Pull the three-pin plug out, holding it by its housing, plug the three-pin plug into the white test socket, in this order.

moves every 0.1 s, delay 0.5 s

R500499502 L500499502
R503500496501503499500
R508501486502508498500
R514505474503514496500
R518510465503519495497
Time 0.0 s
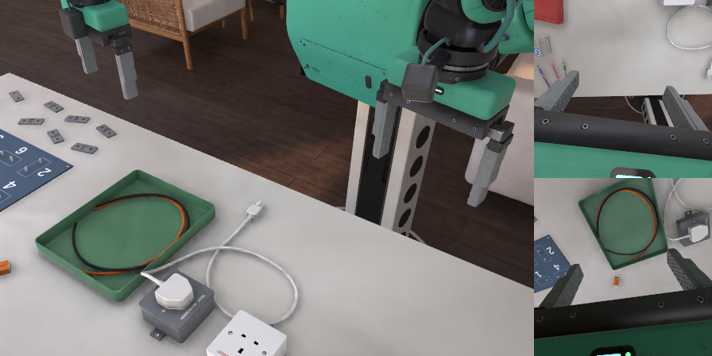C539 R442591427500600500570500428110e424551517 L549586359499600500430500571110e637525390

R520515461504522494500
R521518460504523493491
R521522461503524493500
R520526462502524492490
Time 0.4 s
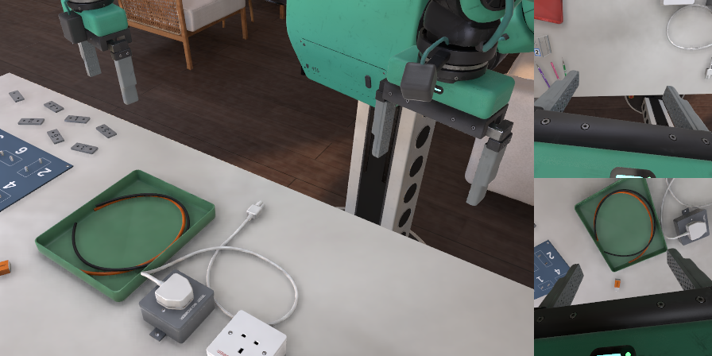C539 R445592421503600503561500421110e427551510 L549586359499600500430500571110e637525390

R519529463501524492500e519520469
R518532465500524492492
R517535467499524492500
R515538470499524492500
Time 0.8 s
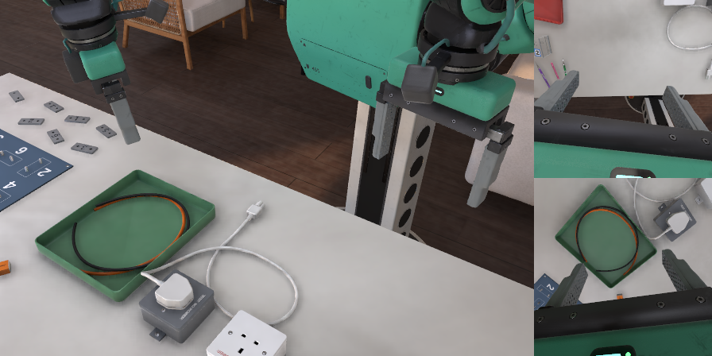C539 R453600403514599506532501405098e435557492 L549586359499600500430500571110e637525390

R513541473498524492500
R512544476497524492500
R509545482497524493500
R506544487496523493497
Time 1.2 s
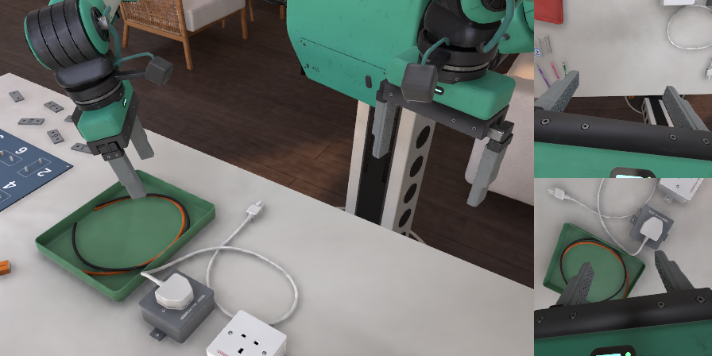C539 R461613387527596500498501400080e442566481 L549586359499600500430500571110e637525390

R503538492496519494500
R501528497497514496500
R500516500498508498500
R500506501
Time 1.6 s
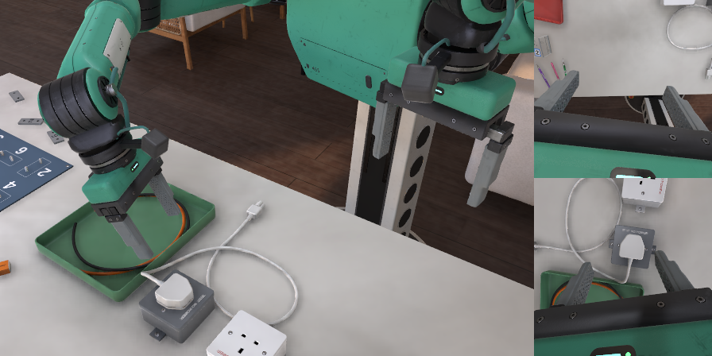C539 R466631377536593487464501407080e443578477 L549586359499600500430499571110e637525390

R500501501499501499500
hold
R500499502500500500494
R500503503
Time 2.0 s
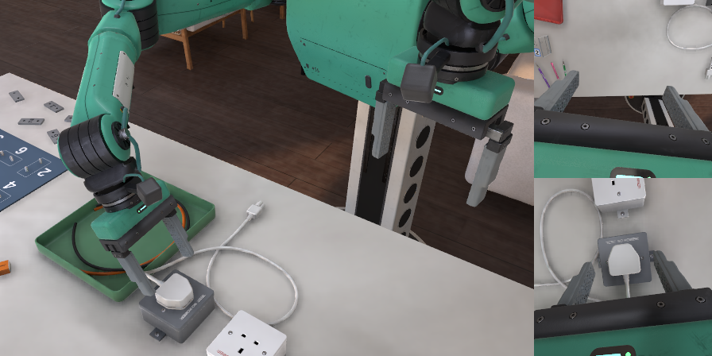C539 R467645374537589475445500417077e440586480 L549586359499600500430500571110e637525390

R501511504499500500491
R500518504
R500521503
R500518502e504507496
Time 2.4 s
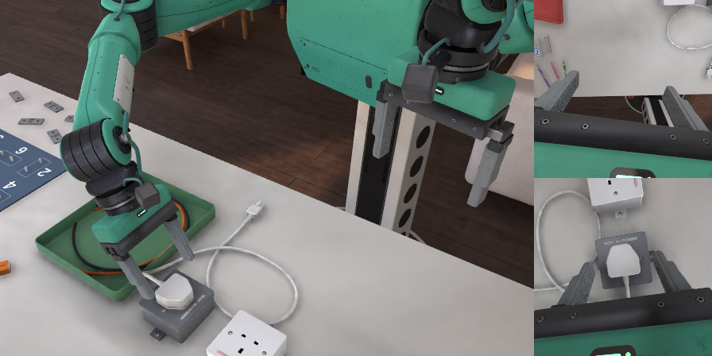C539 R467645374538589475444500417071e440586480 L549586359499600500430499571110e637525390

R501513502e503505498
R501506501
hold
hold
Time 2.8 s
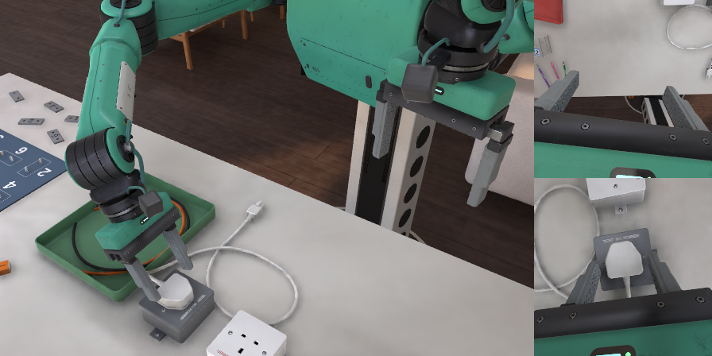C539 R467652375538589474444500417062e439590481 L549586359499600500430500571110e637525390

R500498502500500500460
R500499502500500500460
R500499501500500500460
R500499502500500500490
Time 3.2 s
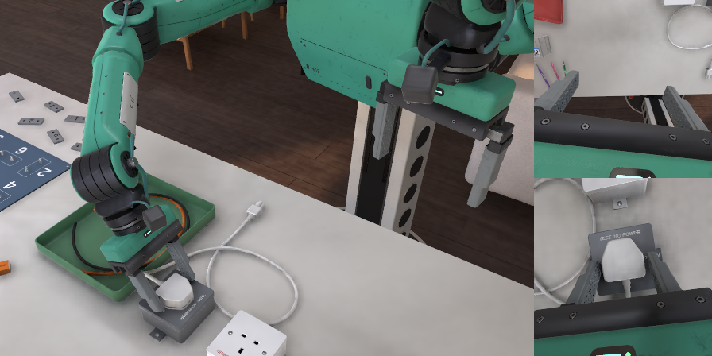C539 R467656375538589474444500417062e440591481 L549586359499600500430499571110e637525390

R500499502500500500490
R500499502500500500490
hold
hold
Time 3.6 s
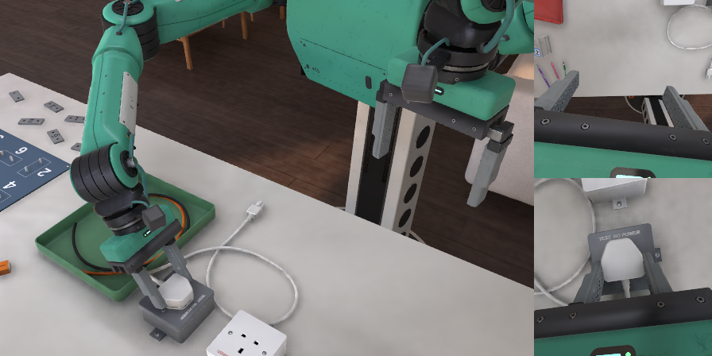C539 R467656375538589474444500417049e440591481 L549586359499600500430499571110e637525390

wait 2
R500495501
R500491501
R500485501
R500478501
R500471501
R501469501498502499500
R509476497499506500500
R517481490500509500500
R524487486500513500500
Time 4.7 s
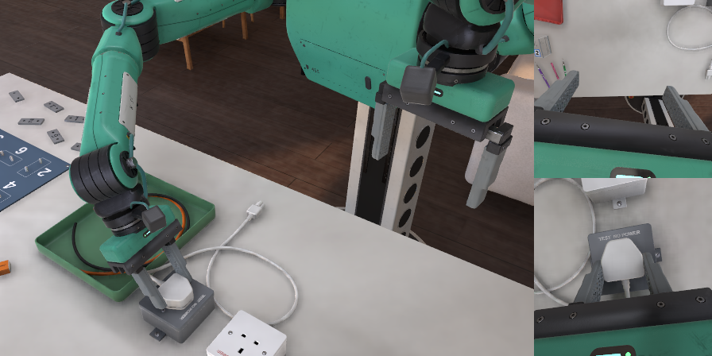C539 R467655374537590476444501417049e440590480 L548586359499600500430499571110e637525390

R528493485500517500500
R529497486500518500500
R530498485499518500500
R530500485499518500500
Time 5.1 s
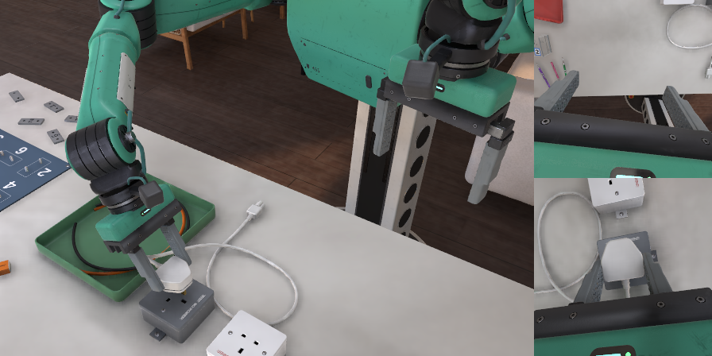C539 R469643373536589472440500420049e440583480 L549586359499600500430500571110e637525390

R530499484500518500500
R528500485500518500500
R525501487500518500500
R522501490500518500500
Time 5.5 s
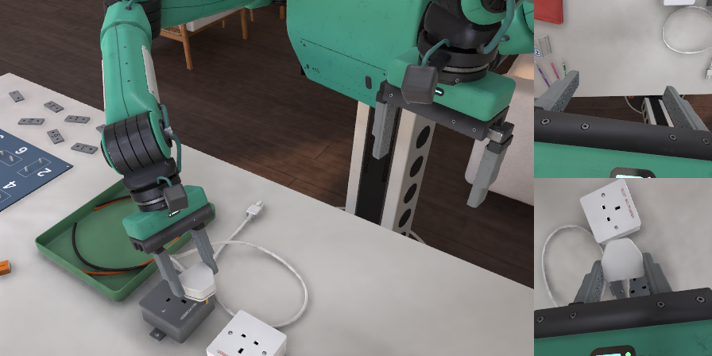C539 R481641366529589465423500436049e446578475 L549586359499600500430500571110e637525390

R518501491499518500500e525488486
R512502494499518500500e523488488
R506503497500518500500
R502503500500518500500
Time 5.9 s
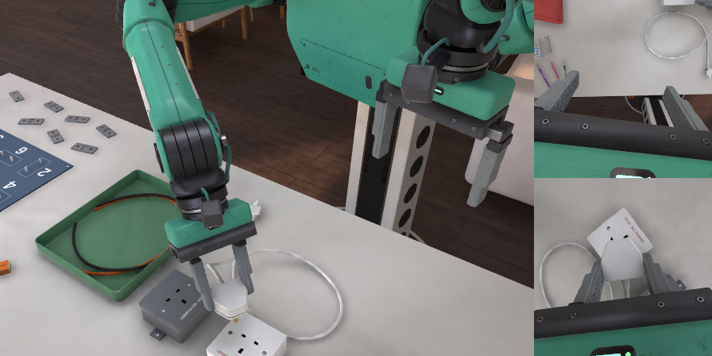C539 R493642359518589458409500459049e455573468 L549586359499600500430500571110e637525390

R499503501500517500500
R499503502500514500500
R498501501500511500500e507502496
R499500501500506500500
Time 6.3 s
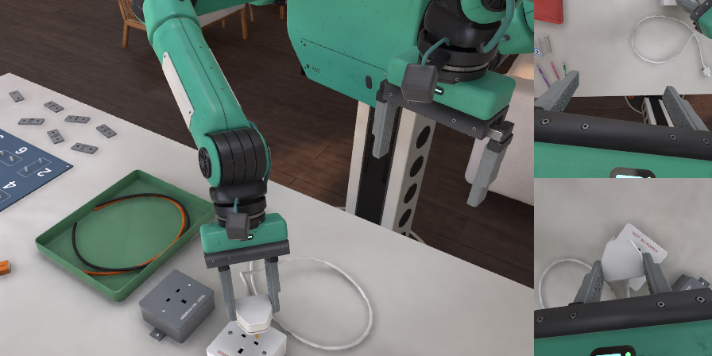C539 R499643355507589455401500484049e464568463 L549586359499600500430500571110e637525390

hold
R500499502
hold
hold
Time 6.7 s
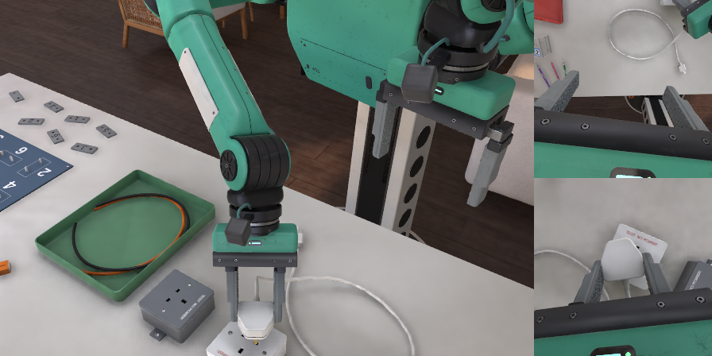C539 R499645355497589454400500506049e469565462 L549586359499600500430500571110e637525390

hold
R500498503
R500497503
hold
R501498502
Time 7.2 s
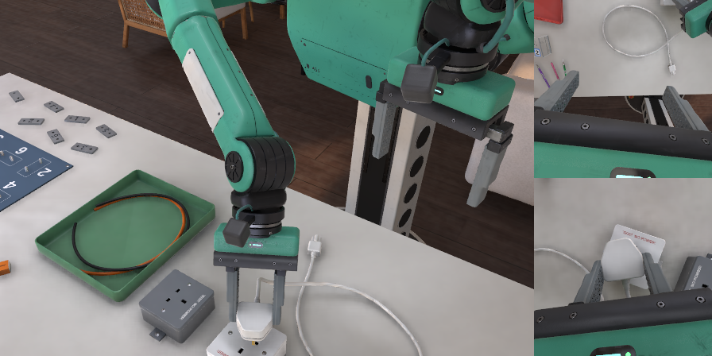C539 R499645355495589455400500510049e469565461 L549586359499600500430500571110e637525390

hold
hold
R499500502500505500500e500509498
R499501502500509500500e501510498
R498502502499512500500
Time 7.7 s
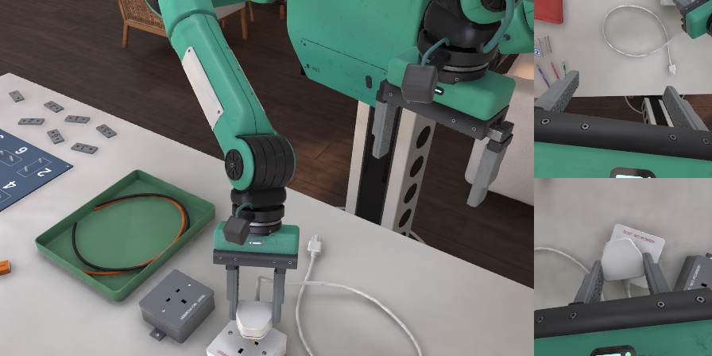C539 R499645355495589455400500510049e469565462 L549586359499600500430499571110e637525390

R499501501499515500500e507508495
R499501502500516501500e508513493
R498502502500516501500
R498501502500516500500e510509494
R498500502500515500500e508513494
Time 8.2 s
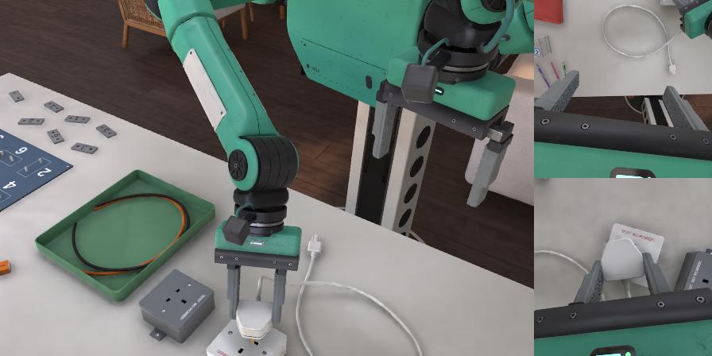C539 R498645355492589455402500518049e469566461 L549586359499600500430500571110e637525390

R498500503500513500500
R499499502500510500500
hold
R500499502500502500500
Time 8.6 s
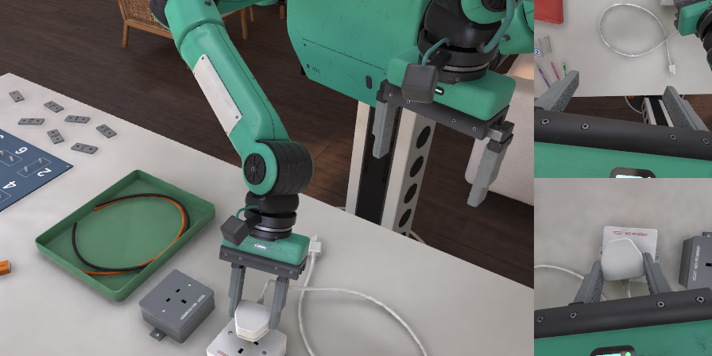C539 R498647355481589458408499540049e472569459 L549586359499600500430500571110e637525390

hold
hold
R500498501
hold
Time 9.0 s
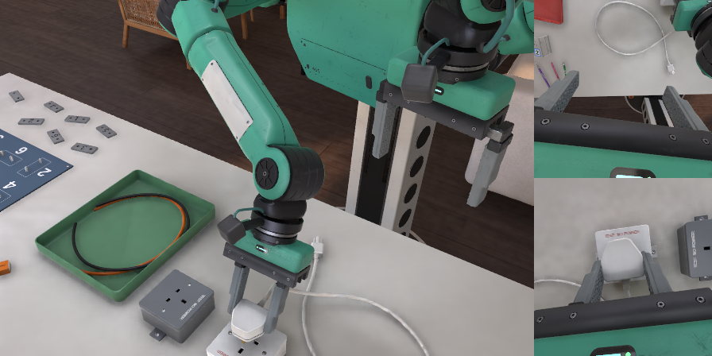C539 R497647356475589462416500555049e474571458 L549586359499600500430500571110e637525390

hold
hold
hold
R499500500
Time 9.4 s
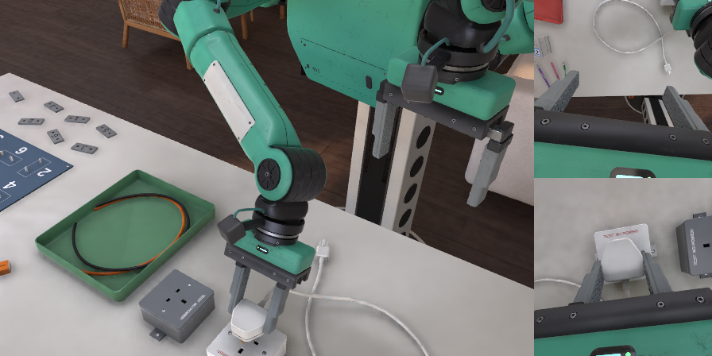C539 R497647356474589462417500555049e474571458 L549586359499600500430500571110e637525390

R498501498
R498502498
R498503499499501500500
R499504500
R499504501
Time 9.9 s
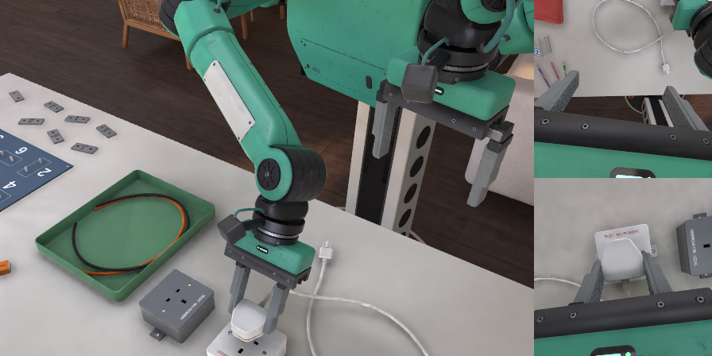C539 R497647355474589462417500555049e474572458 L549586359499600500430500571110e637525390

R500504501
R500504501
R500505501
R501505502
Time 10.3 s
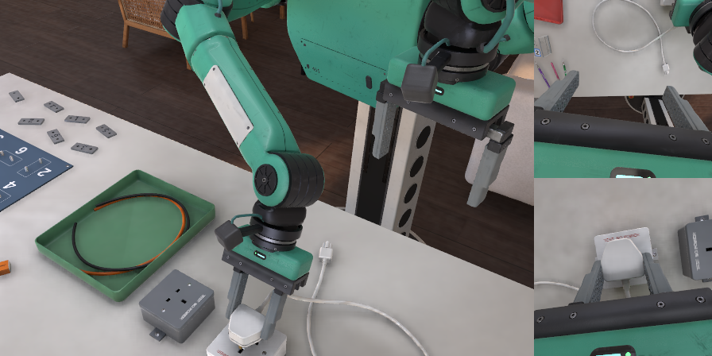C539 R496649354474589462417500556049e475573457 L549586359499600500430499571110e637525390

R501505502
R500506502e500513498
R500506502e499516498
R500507501e499517499 L500499501
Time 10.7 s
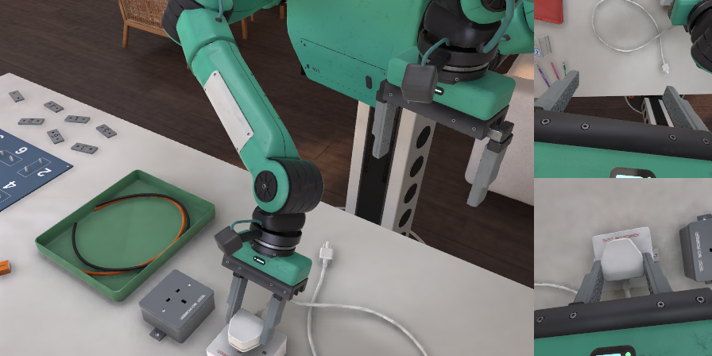C539 R496651354474589462417500556049e475575457 L549586359499600500430500571110e637525390

R500509501501500499500e501512500
R500510501e502511499
R500511501
R500511501
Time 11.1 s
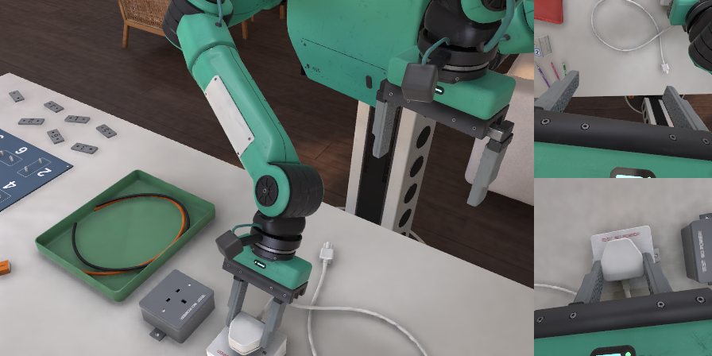C539 R496653354474588461417500556049e475578457 L549586359499600500430500571110e637525390

R500513501
R500515501502499499500
R500516501
R500515501
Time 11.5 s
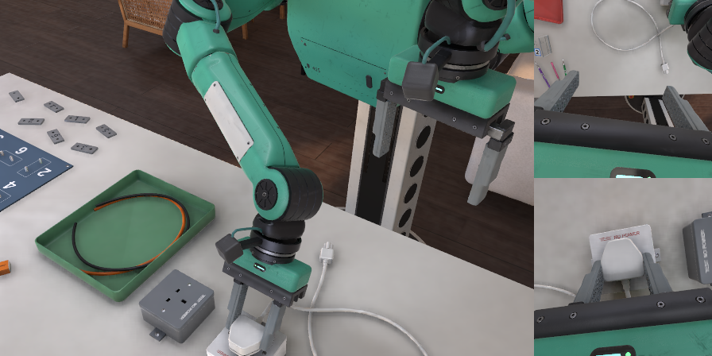C539 R496654354474588461417500556049e475580457 L549586359499600500430500571110e637525390

R500513501
R500511501
R500509501501500499500
R500507501
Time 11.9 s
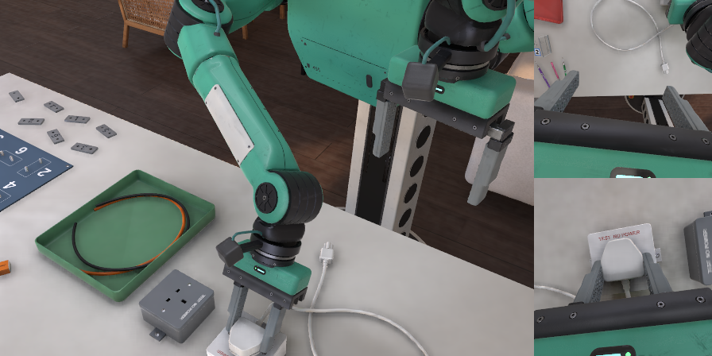C539 R496656354474588461417500556049e475581457 L549586359499600500430500571110e636525390

R500505501
R500503501
R500500501
R501498501
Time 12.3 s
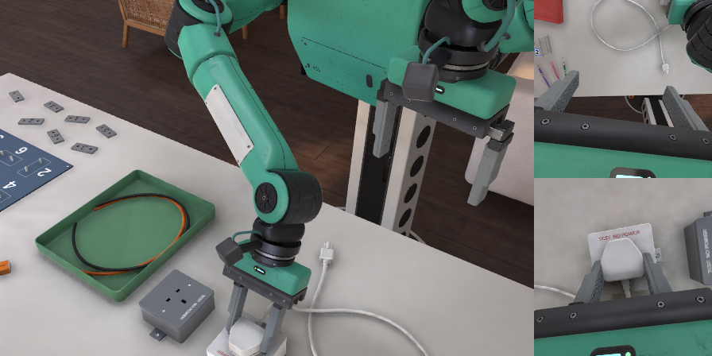C539 R496656354474589461417500556049e475581457 L549586359499600500430500571110e636525390

R501496501
R501495501500500500500
R501494501
hold
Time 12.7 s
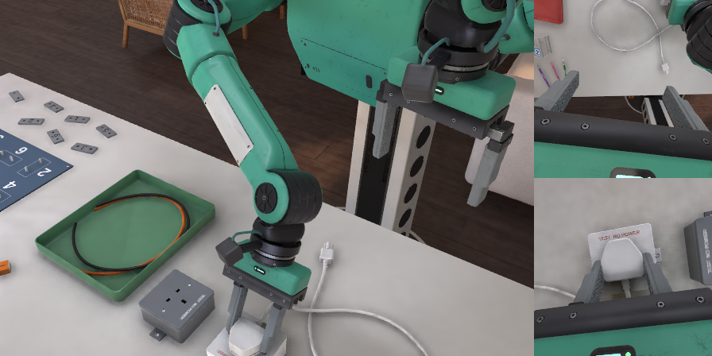C539 R496656354474589462417500556049e474580457 L549586359499600500430500571110e637525390

hold
R500498502
hold
hold
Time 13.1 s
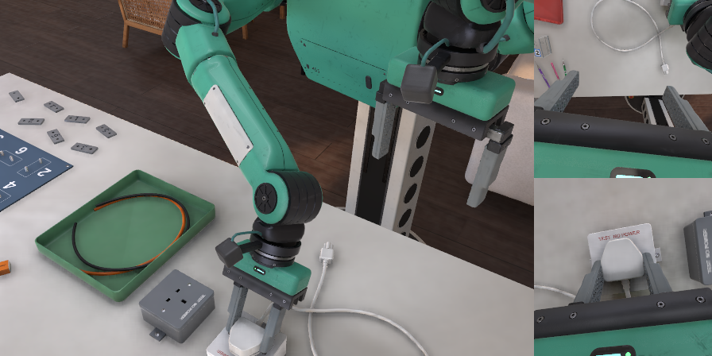C539 R496656354474589462417500556049e474580457 L549586359499600500430500571110e637525390

hold
R501498502500500500517
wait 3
R499498501
R499487501
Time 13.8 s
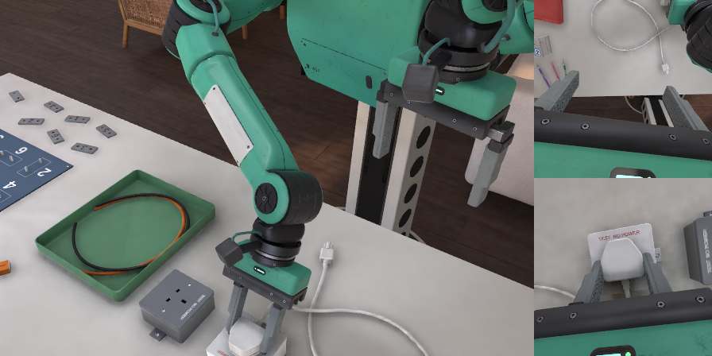C539 R496656354474589462417500556049e474580457 L549586359499600500430499571110e637525390

R500473502500500500512
R500460505
R500454508500500500531
R500451513
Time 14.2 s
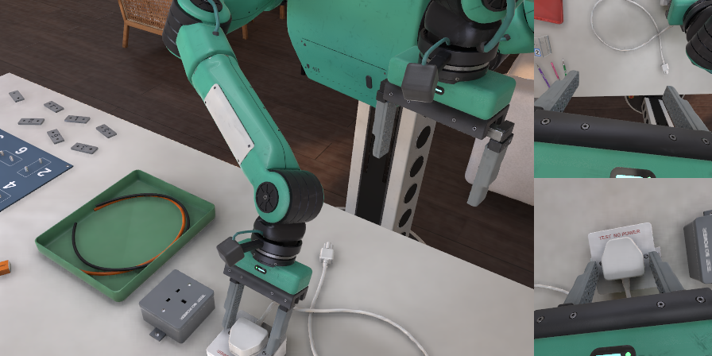C539 R496655354474589462417500556066e474580457 L549586359499600500430499571110e637525390

R501453517500500500511
R501463518
R501475516
R501488510
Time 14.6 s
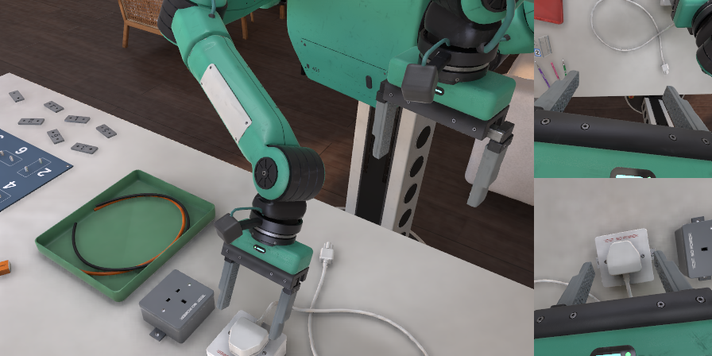C539 R496641355474589462417499556099e472571459 L549586359499600500430499571110e637525390

R500495504
R500499502
hold
hold
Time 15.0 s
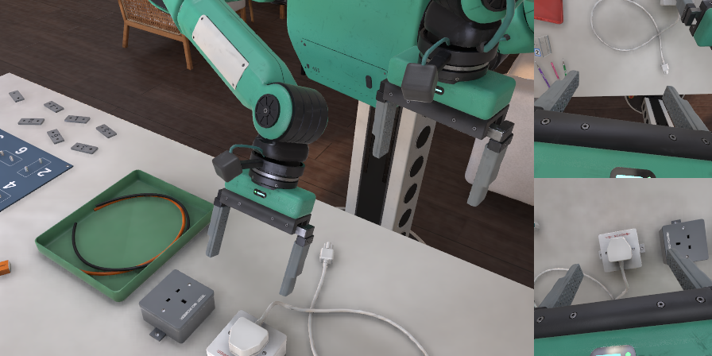C539 R497625362474589462417500556110e467561464 L549586359499600500430499571110e637525390

hold
hold
hold
hold
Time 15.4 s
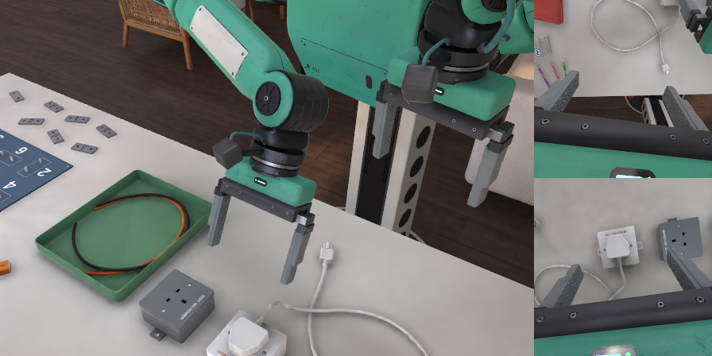C539 R497624363474589462417499556110e467560464 L549586359499600500430499571110e637525390

hold
hold
hold
hold
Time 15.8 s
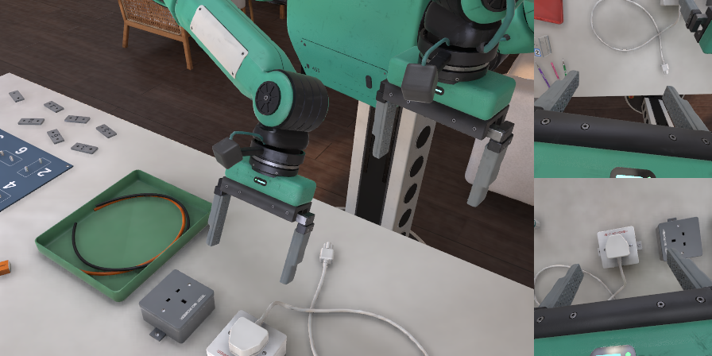C539 R497624363474589462417499556110e467560464 L549586359499600500430499571110e637525390

hold
hold
hold
hold
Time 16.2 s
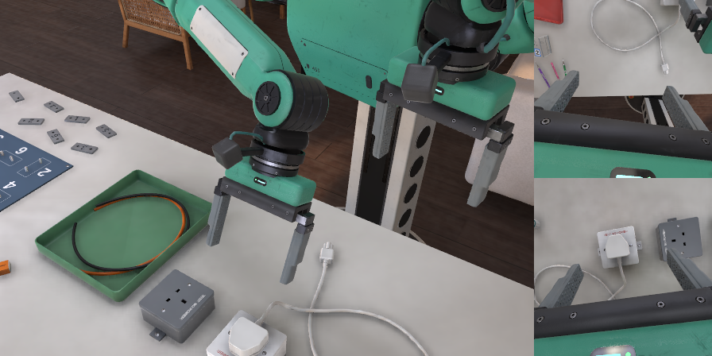C539 R497624363474589462417499556110e467560464 L549586359499600500430499571110e637525390

done
